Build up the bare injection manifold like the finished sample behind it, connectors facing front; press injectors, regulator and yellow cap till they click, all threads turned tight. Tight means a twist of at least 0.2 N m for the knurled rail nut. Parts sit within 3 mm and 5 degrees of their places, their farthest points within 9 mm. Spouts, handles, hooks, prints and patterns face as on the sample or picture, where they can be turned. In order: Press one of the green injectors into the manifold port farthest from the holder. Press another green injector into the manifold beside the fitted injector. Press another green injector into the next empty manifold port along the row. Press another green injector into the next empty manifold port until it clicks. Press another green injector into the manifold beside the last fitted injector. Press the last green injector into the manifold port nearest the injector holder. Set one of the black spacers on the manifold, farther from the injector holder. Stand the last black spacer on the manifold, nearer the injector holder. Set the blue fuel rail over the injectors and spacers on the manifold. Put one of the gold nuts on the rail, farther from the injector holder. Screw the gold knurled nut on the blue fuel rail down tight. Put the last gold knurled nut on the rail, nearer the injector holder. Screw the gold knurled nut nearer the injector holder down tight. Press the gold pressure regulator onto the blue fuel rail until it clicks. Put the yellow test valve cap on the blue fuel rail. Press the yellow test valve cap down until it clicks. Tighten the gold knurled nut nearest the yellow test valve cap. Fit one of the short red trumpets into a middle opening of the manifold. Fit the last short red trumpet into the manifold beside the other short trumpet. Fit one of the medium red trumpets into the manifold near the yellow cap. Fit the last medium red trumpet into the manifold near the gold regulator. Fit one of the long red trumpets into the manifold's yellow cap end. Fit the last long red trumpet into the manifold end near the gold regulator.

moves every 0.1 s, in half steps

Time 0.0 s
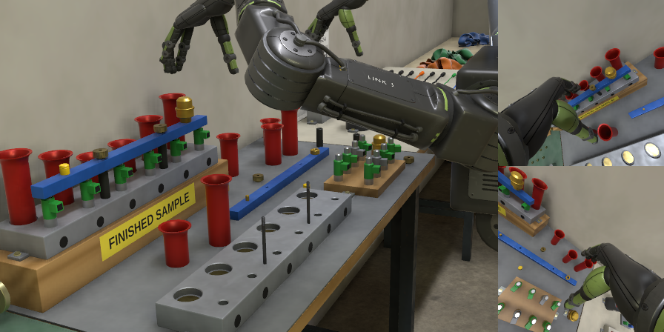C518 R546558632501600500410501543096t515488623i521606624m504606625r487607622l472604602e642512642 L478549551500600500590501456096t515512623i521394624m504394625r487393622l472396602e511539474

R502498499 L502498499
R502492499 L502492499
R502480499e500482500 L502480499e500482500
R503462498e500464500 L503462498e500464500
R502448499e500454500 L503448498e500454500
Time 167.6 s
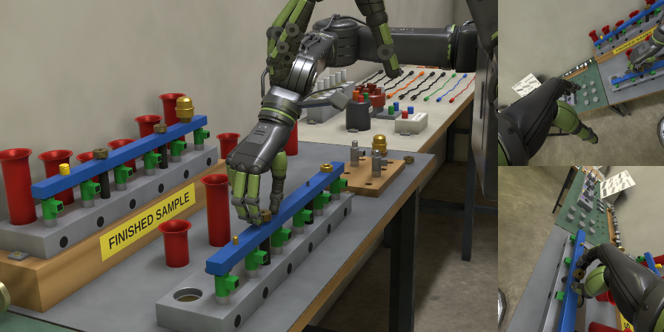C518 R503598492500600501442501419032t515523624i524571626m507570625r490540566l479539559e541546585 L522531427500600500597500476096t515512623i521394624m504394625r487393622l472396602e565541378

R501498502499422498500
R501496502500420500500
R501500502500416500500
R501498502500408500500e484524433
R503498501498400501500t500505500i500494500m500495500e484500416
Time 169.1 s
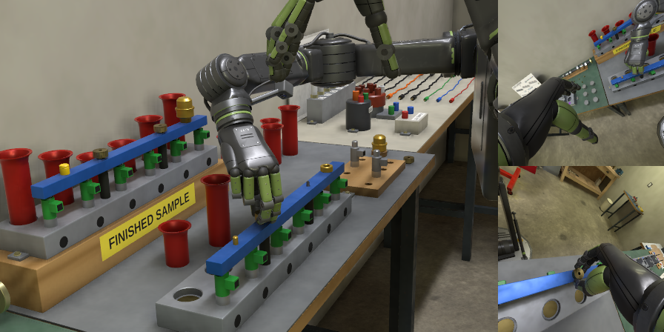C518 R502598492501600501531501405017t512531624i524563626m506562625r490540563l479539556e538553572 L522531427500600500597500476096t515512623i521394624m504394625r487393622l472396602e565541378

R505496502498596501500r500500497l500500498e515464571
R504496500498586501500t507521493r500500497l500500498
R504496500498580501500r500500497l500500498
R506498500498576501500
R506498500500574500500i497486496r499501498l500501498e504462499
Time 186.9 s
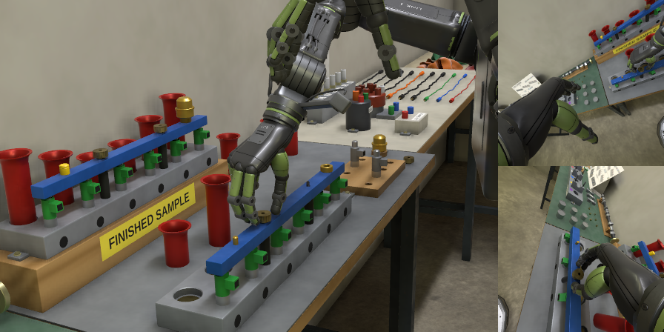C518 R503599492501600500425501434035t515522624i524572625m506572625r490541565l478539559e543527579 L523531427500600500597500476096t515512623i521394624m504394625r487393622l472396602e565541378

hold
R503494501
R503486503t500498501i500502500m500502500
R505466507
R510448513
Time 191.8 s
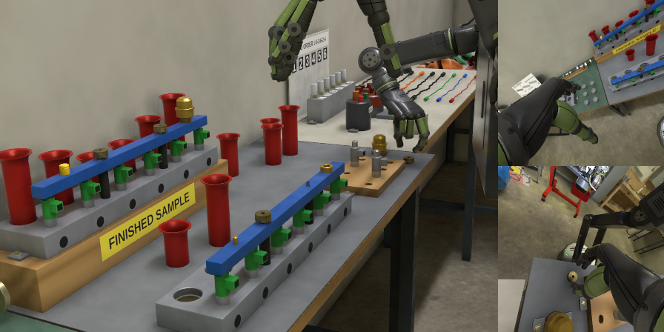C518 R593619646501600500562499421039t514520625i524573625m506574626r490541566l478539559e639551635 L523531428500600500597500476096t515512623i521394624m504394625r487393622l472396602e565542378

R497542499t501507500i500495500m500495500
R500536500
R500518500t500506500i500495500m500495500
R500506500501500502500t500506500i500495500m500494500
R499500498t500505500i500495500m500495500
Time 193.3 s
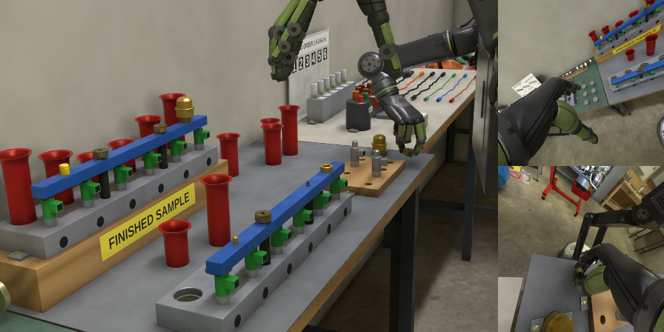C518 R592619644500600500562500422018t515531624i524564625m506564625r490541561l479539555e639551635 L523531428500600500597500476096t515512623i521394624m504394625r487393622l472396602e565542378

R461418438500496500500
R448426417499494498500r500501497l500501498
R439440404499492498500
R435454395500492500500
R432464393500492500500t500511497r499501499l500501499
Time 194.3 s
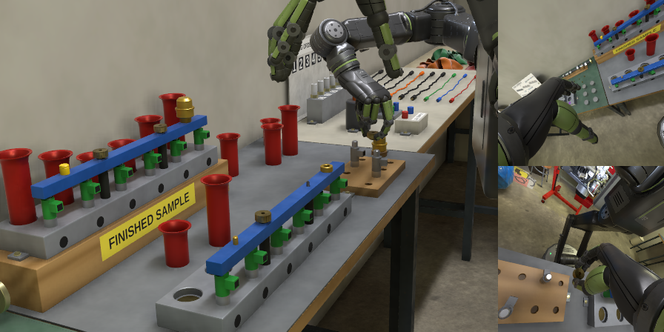C518 R561596593501600502574501433018t515531624i524564625m506564625r490542557l478541552e606545638 L523531427500600500597500476096t515512623i521394624m504394625r487393622l472396602e565542378

R430484388498488501500e375474467
R430484388498488501500e375476455
R431484390498488501500e383484447
R430482388499490503500e386482435
R431484390499492503500e393484426
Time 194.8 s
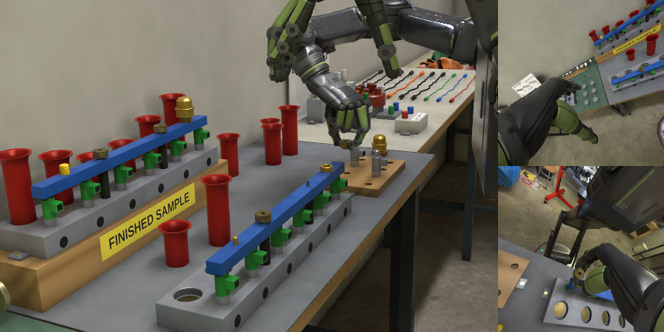C518 R542591563501600502581500442018t515531624i524564625m506564625r490542557l478541552e573539625 L522531427500600500597500476096t515512623i521394624m504394625r487393622l472396602e565542378

R433484391498492501500e401488417
R433488391496494501500e408492409
R439496399499496503500e424494412
R450506417499496503500e441504422
R465518445e461512444
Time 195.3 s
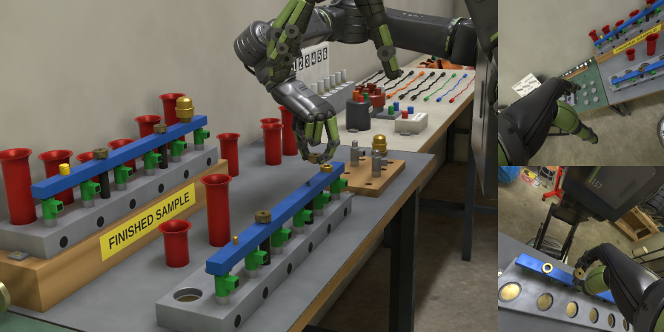C518 R526590536501600501584500446018t515531624i524564625m506564625r490542557l478541552e551537602 L522531427500600500597500476096t515512623i521394624m504394625r487393622l472396602e565542378

R483524472
R494518491
R500510500
hold
hold
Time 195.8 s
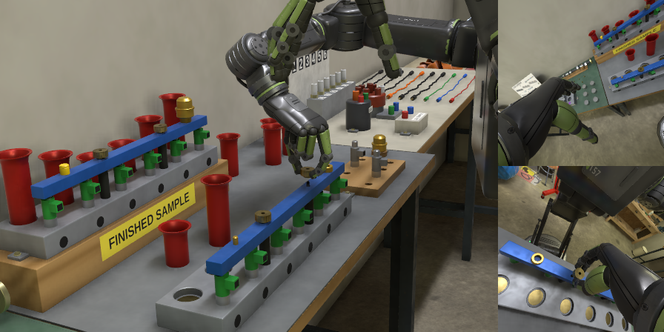C518 R523594532500600501584500446018t515531624i524564625m506564625r490542557l478541552e548540598 L523531427500600500597500476096t515512623i521394624m504394625r487393622l472396602e565541378

hold
hold
hold
R504498505
R506498504
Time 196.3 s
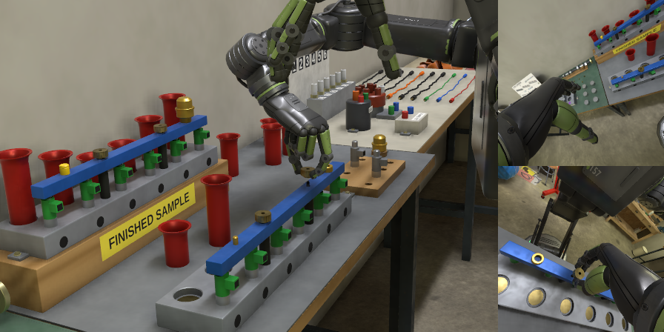C518 R523594532500600501584500446018t515531624i524564625m506564625r490542557l478541552e548540598 L522531427500600500597500476096t515512623i521394624m504394625r487393622l472396602e565541378

hold
hold
hold
R501502502501500497500
R501508502500500496500
R501514502
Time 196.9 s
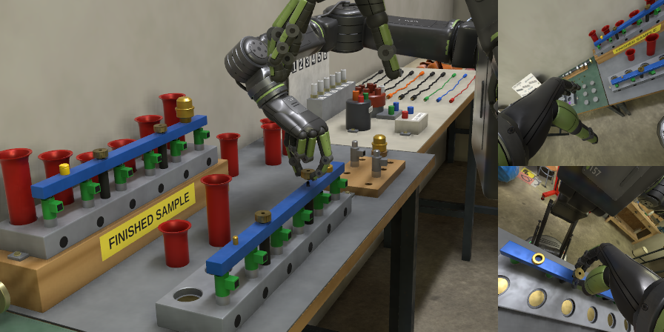C518 R523596532502600501584499446018t515531624i524564625m506564625r490542557l478541552e548541598 L522531427500600500597500476096t515512623i521394624m504394625r487393622l472396602e565541378

R501518502499502498500
R503514501
R503506501500500500500
hold
hold
hold
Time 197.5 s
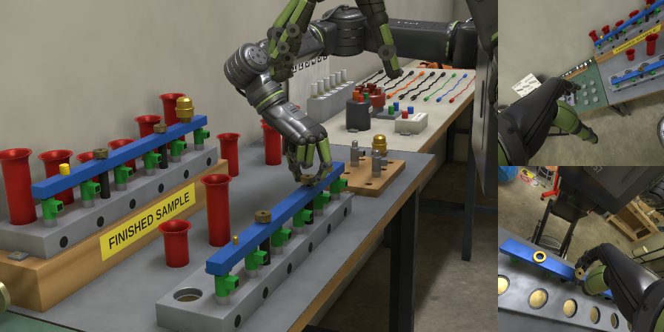C518 R523598532502600501584498446018t515531624i524564625m506564625r490542557l478541552e547542598 L523531427500600500597500476096t515512623i521394624m504394625r487393622l472396602e565541378

hold
R503500501500524500500t502517494i499491497m499492497
R503500503500552500500t502522492i498489496m499490496r500501499e524492538
R503500503500580500500i498489496
R503498503500602500500e556482572
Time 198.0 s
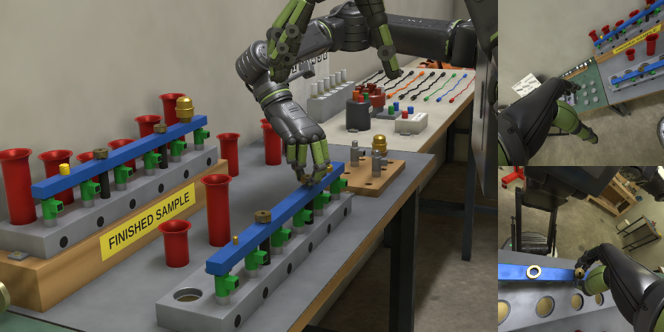C518 R523598532503600501553499416017t515531624i524563625m506563625r490543556l478541551e552541605 L522531427500600500597500476096t515512623i521394624m504394625r487393622l472396602e565542378

R503498503501614502500
R503500503499612503500e566452558
R503498503498598501500
R503498503498584501500
R503498501498574501500e526408485
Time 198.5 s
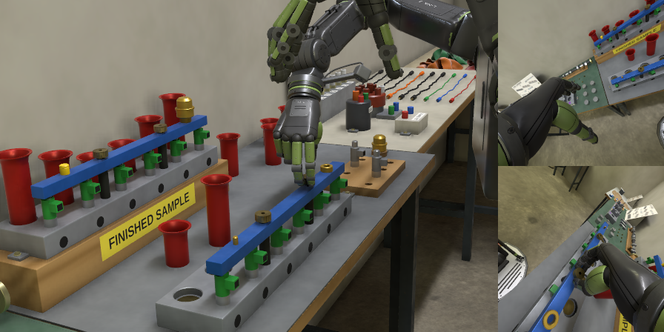C518 R524598533502600499467500406017t515532624i524564625m505564625r490543556l478541551e567529617 L523531427500600500597500476096t515512623i521394624m504394625r487393622l472396602e565542378

R503498501498562501500
R503498501500552500500
R503498501499546498500e505444468
R503500501499542498500e499498498
R503500503500544500500e495534519
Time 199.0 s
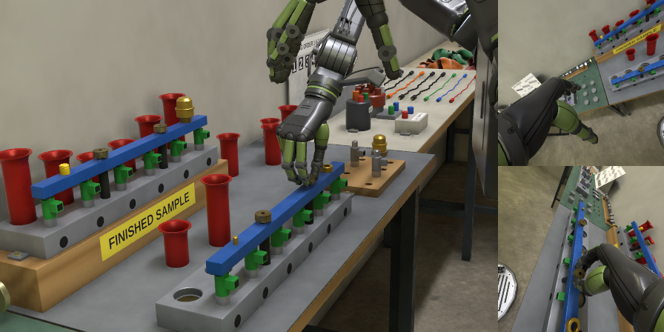C518 R524598533501600498429500430017t514532624i524563625m505564625r490543556l478541551e569512611 L522531427500600500597500476096t515512623i521394624m504394625r487393622l472396602e565542378

R503500503502558499500e482564524
R503500503502580499500
R503500503500596500500
R503500501501606502500
R503500501501612502500e430490403
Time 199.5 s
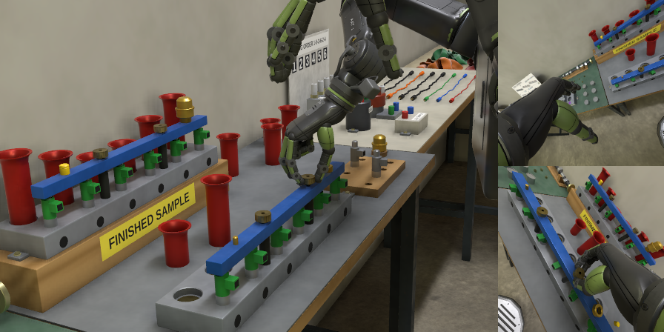C518 R524598532499600499400499502017t515532624i524564625m505564625r490543556l478541551e560520606 L523531427500600500597500476096t515512623i521394624m504394625r487393622l472396602e565541378

R501500502500616500500
R501498502500616500500e442496392
R501498502502616499500
R501500502502610499500e467500410
R503498503500588500500
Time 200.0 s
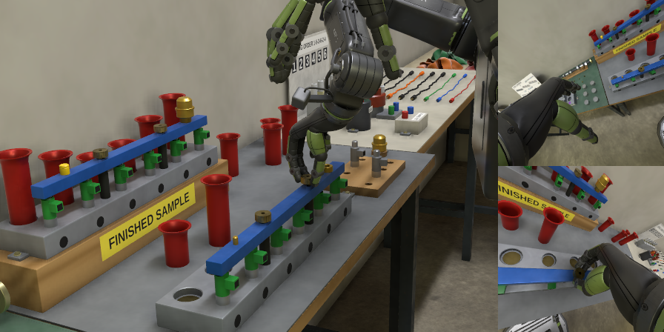C518 R523598532499600501450498586017t515532624i524564625m505564625r490543556l478541551e546520580 L522531427500600500597500476096t515512623i521394624m504394625r487393622l472396602e565541378

R503498503501554502500t502514496i499492498m500493498
R503498503500502500500t500503499i500498499m500498499
R504498505499454498500t500499500i500502500m500502500
R502498506497416499500t500497500i500504500m500504500e522486551
R501498504498394501500t499494500i500506500m500506500r500500501l500500501
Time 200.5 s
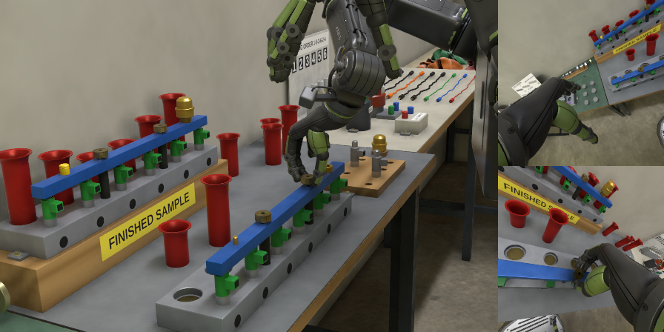C518 R524598532499600500435499576022t516528624i524566625m505566625r490543556l478541551e547519582 L523531427500600500597500476096t515512623i521394624m504394625r487393622l472396602e565541378

R503498503500386500500t499494499r500499502e543490586
R503498501500384500500t499496500i499502500r500498506l501498505
R503498501498384501500m501501500r500499504l500499504e563510604
R503498501498388501500l500499502
R501496502498398501500r500500502l500500502e560506571
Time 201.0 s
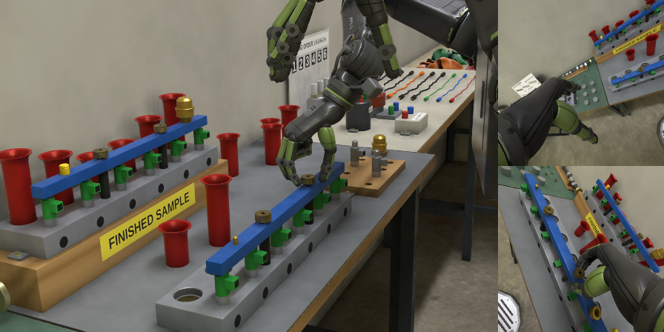C518 R524599533501600500404501473032t515523624i524570625m506570625r490541561l478540556e561520608 L523531427500600500597500476096t515512623i521394624m504394625r487393622l472396602e565541378

R501496502498408501500
R500496500498422501500r500500502e533476517
R500496500498436501500r500500502l500500502
R501496502498446501500r500500502
R499496503499450503500l501500501e502524516
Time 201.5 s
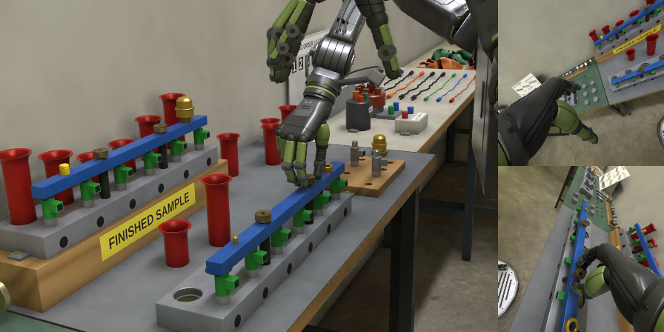C518 R524598532502600500438501421032t515523624i524570625m506570625r490541565l478540559e569515613 L523531427500600500597500476096t515512623i521394624m504394625r487393622l472396602e565542378

R499498503499448503500r500499501e495568532
R501500504500440500500r500499501l501499501e489604537
R503500503500434500500e482614524
R503498501500430500500e474608506
R501498502500418500500e463592482
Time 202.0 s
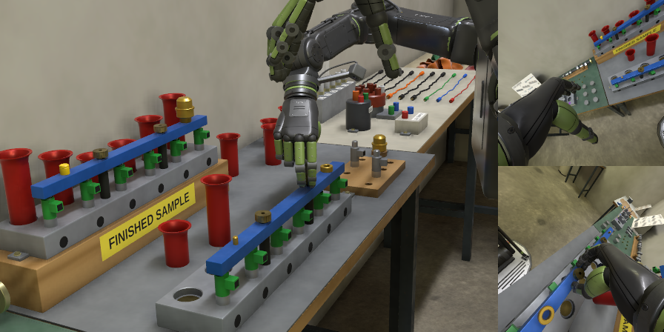C518 R524598533502600500492500400032t515523624i524570625m506570625r490540566l479539560e565539619 L522531427500600500597500476096t515512623i521394624m504394625r487393622l472396602e565541378

R503498501500398500500t500502500m500499500
R502498499501388502500t500505500i500497500m500496500
R502498499499384503500e431518422
R502498499500400500500t500504500i500497500m500496500
R503498501500426500500t500504500i500497500m500496500
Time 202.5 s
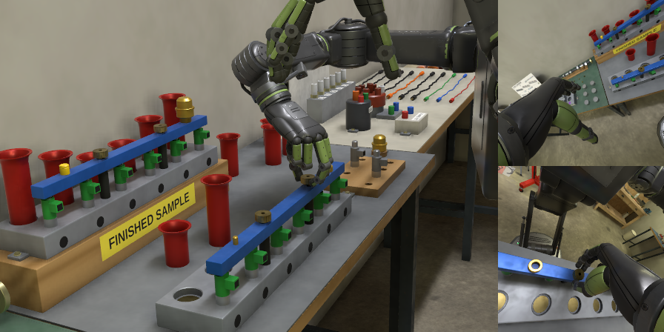C518 R523598532502600500576499435024t515527624i524567625m506566625r490540566l479539560e551550603 L522531427500600500597500476096t515512623i521394624m504394625r487393622l472396602e565542378

R503498503501472502500t500499500i500497501m500496501
R503498503503522501500i500497501m500496501e508492516
R503500503503566501500i500496500m500501500
R502500506503596501500i500494500e550490568
R501500504501610502500t500502500i500498500m500498499
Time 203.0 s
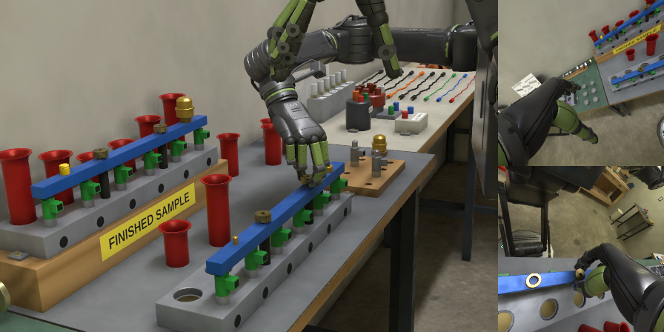C518 R524598532502600501541501409023t515526624i524562626m507566626r490540566l479539560e555549609 L523531427500600500597500476096t515512623i521394624m504394625r487393622l472396602e565541378

R501498502501612502500t501510498i499495498m500492498r500500499l500500499e562468566
R501498502498602501500t502518495i498491496m499488496r500500497l500500497e552446546
R501496502499584503500t502522493i498489496m499486495l501500497e539418523
R499496503499574503500t502520493m499486494r500500497e530402505
R500496504499568503500r500500497l501501497
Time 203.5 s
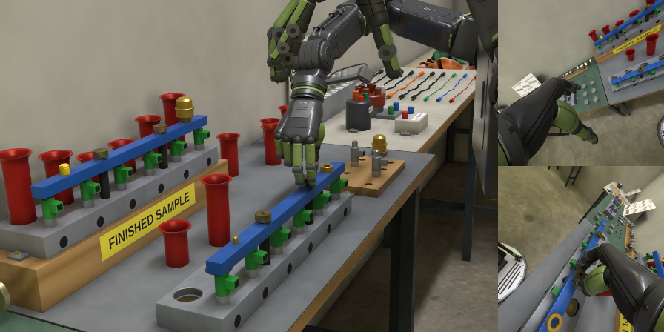C518 R524598532502600501462501407017t516531624i524561625m506564626r490540562l479539557e567533619 L523531427500600500597500476096t515512623i521394624m504394625r487393622l472396602e565542378

R500496504498562501500t501519493e514428486
R500496504500560500500r500500497l500500498
R500496506502558499500t500519493r500501497l500500498
R502498506503562501500
R502498506501570502500
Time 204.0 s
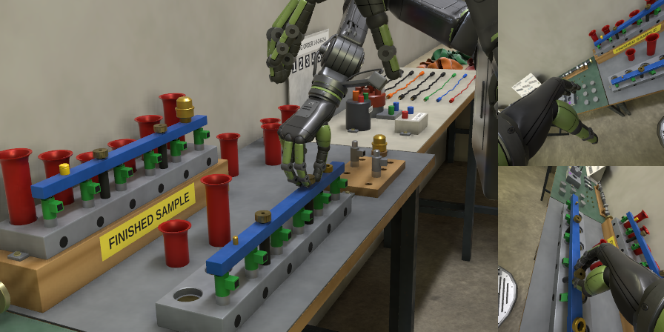C518 R524599532502600500419502442016t516531623i524561625m506564626r490541558l479540553e567521615 L522531427500600500597500476096t515512623i521394624m504394625r487393622l472396602e565541378

R500496506501580502500t499518494r500501498l500501498e468496467
R500496506501590502500
R501498504503602501500e439486421
R502498506503612501500r499501499l500501499e435480401
R502496506503616501500
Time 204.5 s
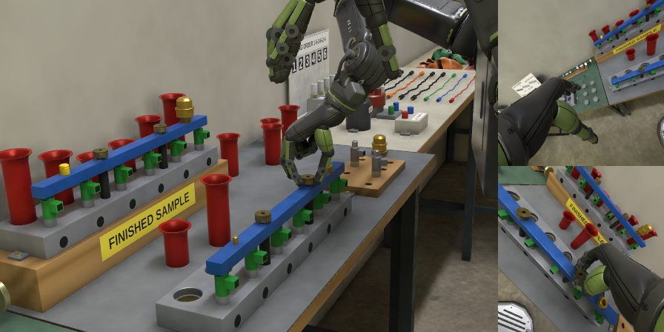C518 R523598532501600499404501527017t516531624i524561625m506564626r490542556l478541551e555520599 L522531427500600500597500476096t515512623i521394624m504394625r487393622l472396602e565541378

R502496506503616501500e448496396
R505496507503616501500
R505496507503606501500t499511497i499495498m500493497
R507496506502584499500t500501500i500499500m500499500
R506496504502556499500t500499500i500502500m500502500e487506466
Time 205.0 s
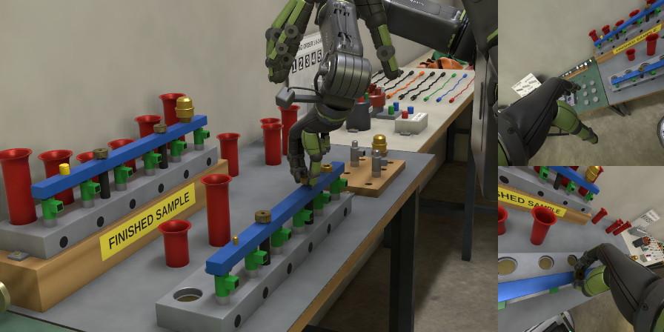C518 R523598532500600500456500590018t516529624i524561625m507564626r490542556l478541551e545522579 L522531427500600500597500476096t515512623i521394624m504394625r487393622l472396602e565541378

R506496504502526499500t500497500i500504500m500504500
Rt499495500i500508500m500507500r500499502l500499501
Rt499494500i499508500m500505500r500499504l500499503
Rt499496500i499505500l501498506
Rt499499500r500499506
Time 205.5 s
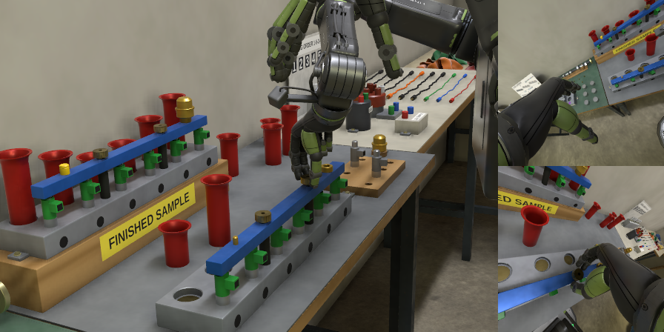C518 R523598533500600501467499594034t515522624i523571625m507571626r490541560l478539555e544522577 L523531427500600500597500476096t515512623i521394624m504394625r487393622l472396602e565541378

Rl500500502
Ri500499500r500500504l500500502
R502498499t500501500r500500502
Rr500500502
Rl501500502
hold
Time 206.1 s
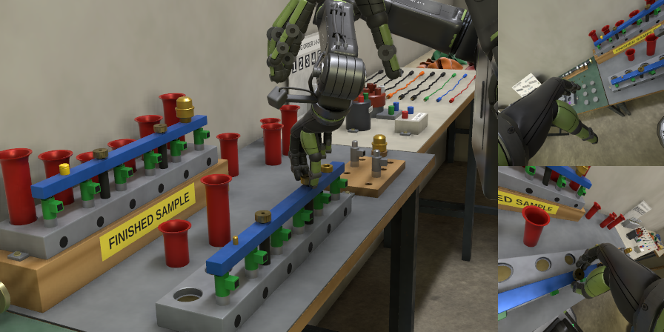C518 R523598532500600501467499594032t515523624i523570625m507571626r490540566l479539559e544522577 L523531427500600500597500476096t515512623i521394624m504394625r487393622l472396602e565541378

R503500503500498500500
R503498501498480501500
R503498501498454501500
R501496502499424503500
R503498503501400502500e529482562
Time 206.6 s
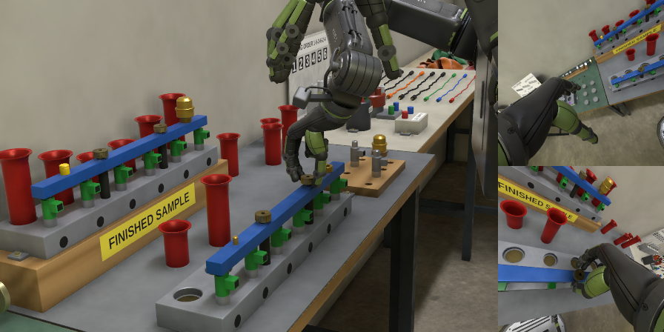C518 R523598532500600500431500573032t515523624i523570625m507571626r490540566l479539560e546521582 L522531427500600500597500476096t515512623i521394624m504394625r487393622l472396602e565541378

R503498503500390500500
R503498503500386500500e550496594
R503498503500386500500
R503498501498388501500e564512597
R503498501498398501500
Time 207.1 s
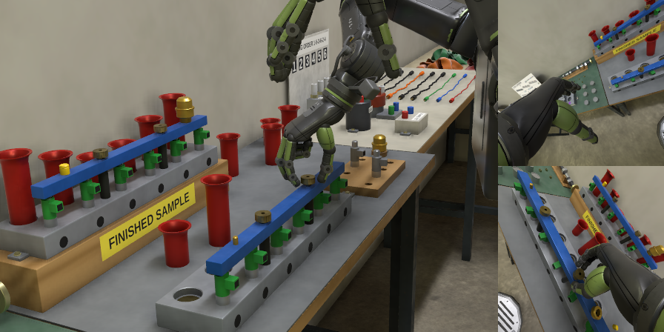C518 R524598532501600500402501478032t515523624i523570625m507571626r490540566l479539560e560521606 L523531427500600500597500476096t515512623i521394624m504394625r487393622l472396602e565541378

R503498501498410501500
R501498502499420498500e536484527
R499496503499430498500
R499496503498440501500
R501498502498446501500e506518515
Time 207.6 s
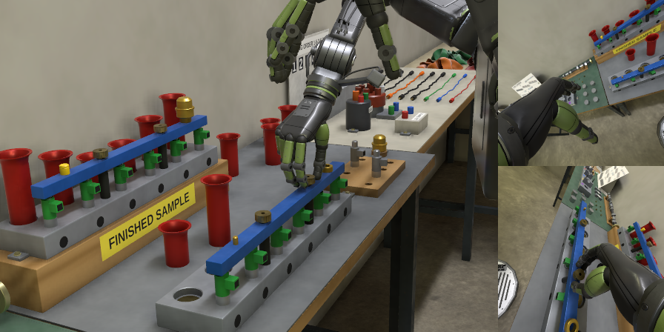C518 R524598532502600501437502422032t515523624i523570625m507571626r490540566l479539560e568519614 L523531427500600500597500476096t515512623i521394624m504394625r487393622l472396602e565542378

R501498502499446503500e497558525
R501498504500440500500e491592532
R501500504500432500500e482608520
R503500503500428500500e475608503
R503500501500416500500e462594479
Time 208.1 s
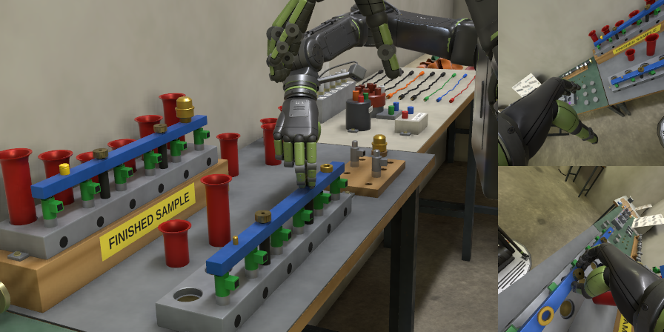C518 R524598532502600501484501401032t515523624i523570625m507571626r490540566l479539560e565541619 L523531427500600500597500476096t515512623i521394624m504394625r487393622l472396602e565542378

R501500502500398500500t500502500i500498500m500497500
R500498500498388501500t500505500i500495500m500494500
R502498499498386501500i500495500m500494500e436512424
R503498501501400502500t500505500i500495500m500494499
R503496501501426502500t500504500i500495500m500494499
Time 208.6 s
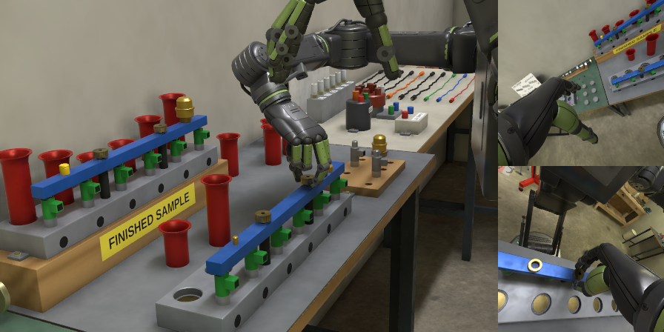C518 R523598532501600500576499435021t515528625i524565626m506564626r490540566l479539560e551551603 L522531427500600500597500476096t515512623i521394624m504394625r487393622l472396602e565542378

R503496503500472500500t500501500i500499500m500499500
R504500505502522499500t500510497i499495498m500496498r500500499l500500499
R504500505503566501500t501519494i499491497m499492497r500500497l500500497e532494548
R503500503503596501500t503523492i499489496m499489495
R503498503501610502500r500500497l501501497e562484575
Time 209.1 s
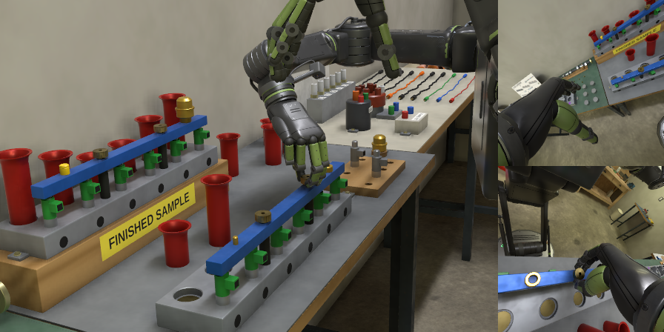C518 R523598532501600501541501409017t513530624i524563625m506563625r490540563l479539557e555550609 L523531427500600500597500476096t515512623i521394624m504394625r487393622l472396602e565541378

R503498503500612500500i498489496m500488495r500500497
R503498501498602501500t505521493i498489497l501501498e554454550
R503498501498588501500r500500497l500500498
R505498502501578502500
R505498502500574500500r500501497l500500498
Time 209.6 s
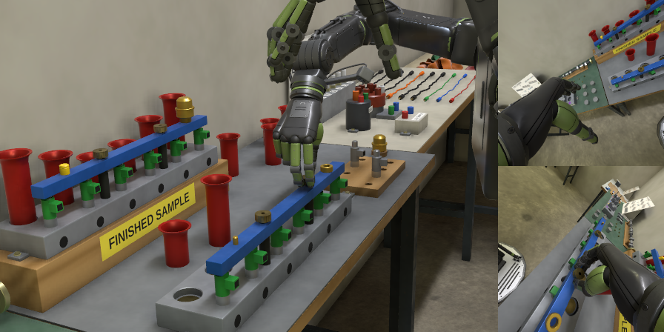C518 R523598532501600501460502408017t514530624i524563625m506563625r490540559l479540554e567540620 L523531427500600500597500476096t515512623i521394624m504394625r487393622l472396602e565542378

R505498502500574500500e511478506
R505498502500574500500e500498500
R504498500501576502500i497488496r500501498l500501499
R504500500501582502500
R504498500501586502500
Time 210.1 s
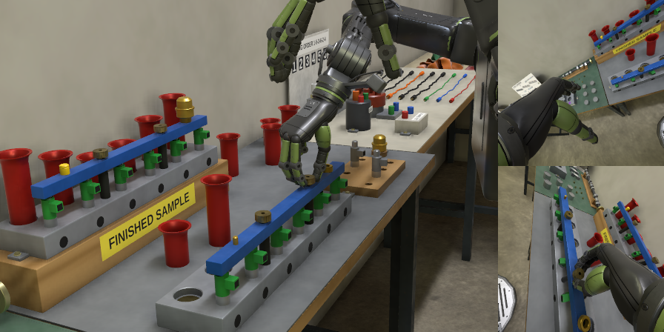C518 R523598532501600500414501450017t515531624i524563625m506563625r490542557l478541552e565538618 L523531427500600500597500476096t515512623i521394624m504394625r487393622l472396602e565542378

R504498500500596500500t505522493r499502499l500501499
R503500501500606500500
R502500499503614501500e422492400
R502498499503616501500e430476388
R502498499503616501500e449440382
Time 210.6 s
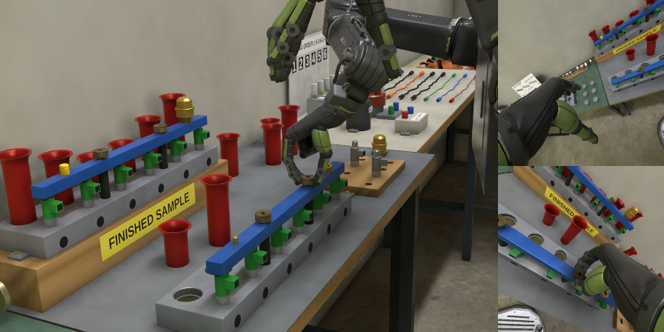C518 R523598532501600499415501552017t516530624i524563625m506562625r489543556l478542551e549536598 L523531427500600500597500476096t515512623i521394624m504394625r487393622l472396602e565541378

R502498499503616501500e466430387
R502496499503600501500e481444409
R500496500501576502500t503521493i498490497m499491497e492460436
R501496502501528502500t501509498i499495499m500496499
R501496502500480500500t500499500i500501500m501500500
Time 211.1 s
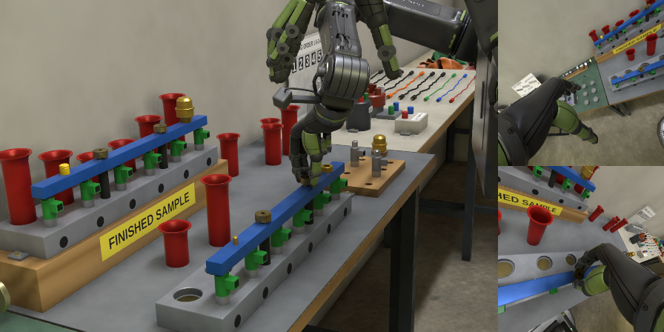C518 R523598532500600501458499591019t515529625i523563626m506563626r489543556l478542551e544524579 L522531427500600500597500476096t515512623i521394624m504394625r487393622l472396602e565541378

R501498502498434501500t501497500i500502500m501502499e517482532
R501498502498404501500t501496500i500504500m500504500
R503498501500390500500t500494500i500506500m500507500r500499502l500499501
R505498502500386500500m500506500r500498506l501498505e547494591
R505498502498386501500t500498500m500503500r500499504l501497505
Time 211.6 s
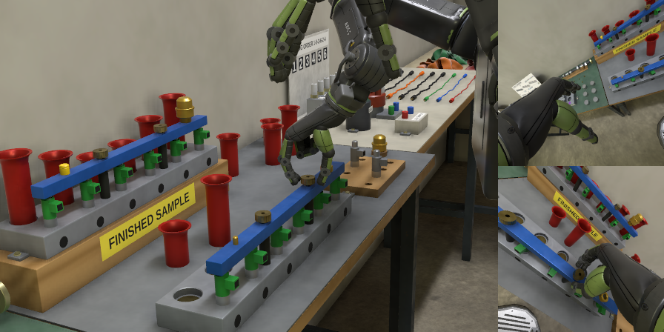C518 R523598532501600500403501523033t515522625i523570626m507571625r490541560l478540554e552521595 L522531427500600500597500476096t515512623i521394624m504394625r487393622l472396602e565541378

R503498503498386501500r501497504l501499505e566512603
R503500503500394500500t500501500r501498504l500500503
R503498501500406500500l500500503e551506559
R501498502497416499500r500500502e542482531
R501496502497428499500r499501502
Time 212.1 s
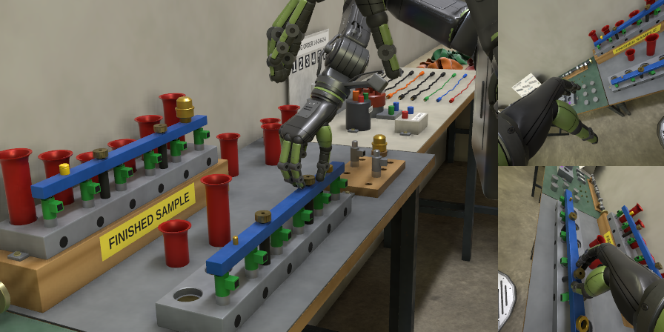C518 R524599532502600501421502439032t515523625i523570626m507571626r490539564l478539559e566521614 L523531427500600500597500476096t515512623i521394624m504394625r487393622l472396602e565542378

R501496502498438501500
R499498503498444501500
R499498503498444501500r500500501e497546520
R501498502498438501500e490590530
R503500503500432500500e483610522
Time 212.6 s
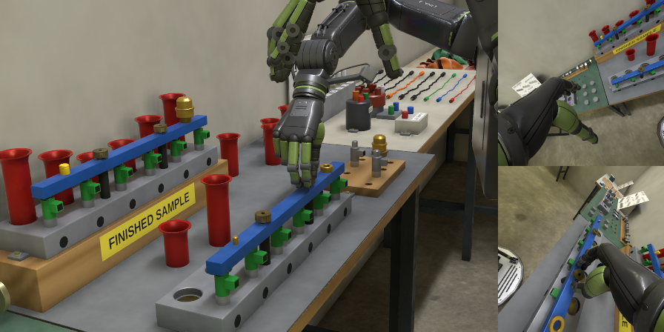C518 R524598532502600500465501406032t515523625i523570626m507571626r490540566l478539559e567529618 L523531427500600500597500476096t515512623i521394624m504394625r487393622l472396602e565541378

R503500503500428500500e475604503
R501500504500416500500
R503498501501402502500t500502500i500498500m500498500
R502498499499392503500t500506500i500494500m500494500
R502498499500386500500
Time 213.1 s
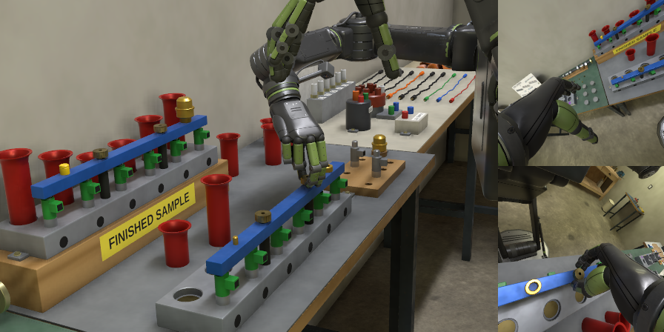C518 R523598532501600500548500412025t515527625i524567626m507567626r490540566l478539559e557548611 L522531427500600500597500476096t515512623i521394624m504394625r487393622l472396602e565542378

R503498501500398500500t500505500i500494500m500494500
R503498501500422500500t500505500i500494500m500494500e457500440
R503500503500452500500t499501499i500498499m500499499
Rt500510497i499495498m500496498r500500499
R501500504t501519494i499492497m499493496r500500497l501500497
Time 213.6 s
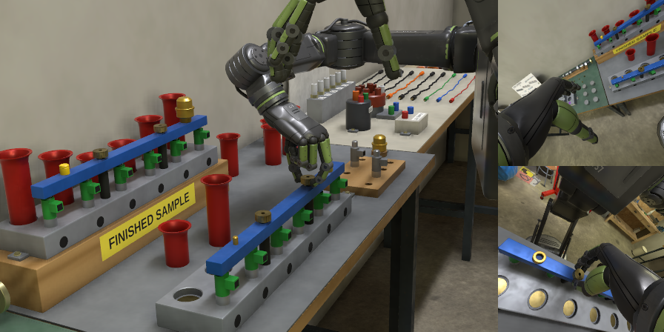C518 R523598532502600500584499446019t515529624i524563625m506563625r490540566l478539559e548550599 L523531427500600500597500476096t515512623i521394624m504394625r487393622l472396602e565541378

Rt502524492i498489497m499490496
Rr500500497
Ri498488496m500489495r500500497l501501498
Rl501501498
R505498502501500502500r500500497l500500498
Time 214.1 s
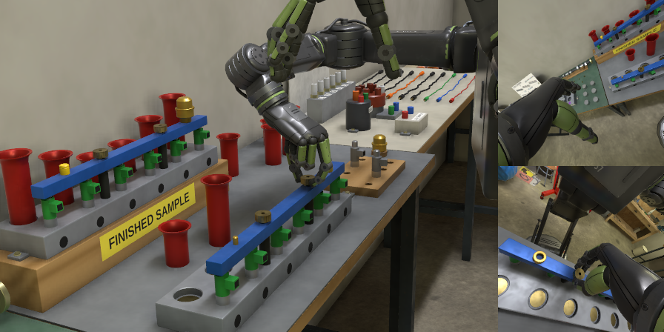C518 R523598532501600501584499446017t515530624i524562625m506563625r490540561l479540555e548550599 L523531427500600500597500476096t515512623i521394624m504394625r487393622l472396602e565541378

Rm500489496l500500498
Rr500501497l500500498
hold
Rr500501498l500501498
R503496503500504500500
